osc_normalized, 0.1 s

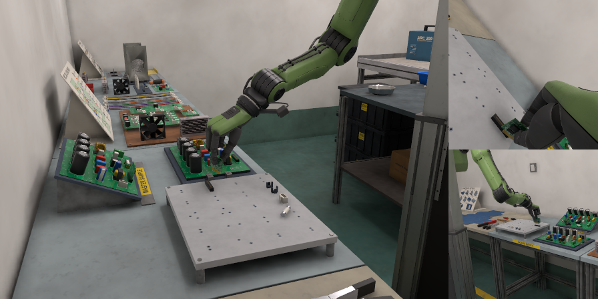R 432 -384 64, 14 -21 -97, 97 -16 18, 0, tips 15 39 124, 16 54 126, 6 45 63, -10 43 56. Base. Camera 1024 340 414, -61 -72 -33, -76 65 -2

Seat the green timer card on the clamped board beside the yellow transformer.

[0.000, 0.000, 0.000, 0.000, 0.000, 0.000, 1.00, 0.000, 0.000, 0.000, 0.000, 0.000, 0.000, 0.000, 0.000, 0.000, 0.000, 0.000, 0.000, 0.000, 0.000, -0.041]
